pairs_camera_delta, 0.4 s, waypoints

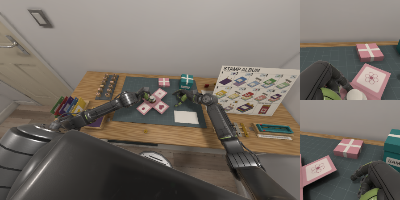R 176 -4 704, -65 44 62, -1 -82 57, 58, tips 15 -3 124, 16 97 125, 6 44 74, -10 40 66, -22 40 59. L 7 -17 677, 60 39 70, 13 81 -57, 14, tips 16 -26 124, 15 -66 125, 7 -45 64, -10 -42 57, -22 -42 52. Base. Head 19 55. Camera 614, 0 -57 -82

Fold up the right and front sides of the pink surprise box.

R: position x=+1 y=+0 z=+0 grip=-1 thumb thumb_x=+0 thumb_y=+0 thumb_z=+0 index index_x=+0 index_y=+0 index_z=+0 middle middle_x=+0 middle_y=+0 middle_z=+0 ring ring_x=+0 ring_y=+0 ring_z=+0 little little_x=+0 little_y=+0 little_z=+0 | L: position x=+26 y=+2 z=+4 rotation rx=+0.4 ry=+0.7 rz=-1.0 grip=-14 thumb thumb_x=+0 thumb_y=-7 thumb_z=-1 index index_x=+1 index_y=+7 index_z=-1 middle middle_x=+0 middle_y=+0 middle_z=+0 ring ring_x=+0 ring_y=+0 ring_z=+0 little little_x=+0 little_y=+0 little_z=+0 | base forward=+0 left=+0 turn_left=+0.0
